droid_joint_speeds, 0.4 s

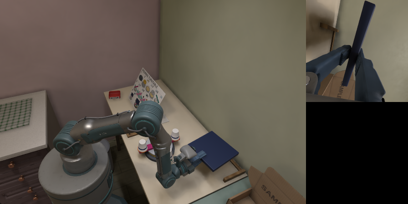R joints 20 57 116 135 85 -85, 676 -55 156, 91 41 0, 0 0 100, 17. Torso joints 212. Base. Camera 305 -670 1022, 13 78 -61, 99 -16 0

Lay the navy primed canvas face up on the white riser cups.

[0.24, -0.18, 0.43, -0.69, 0.18, -0.19, 1.00, 0.000, 0.000, 0.000, 0.000]
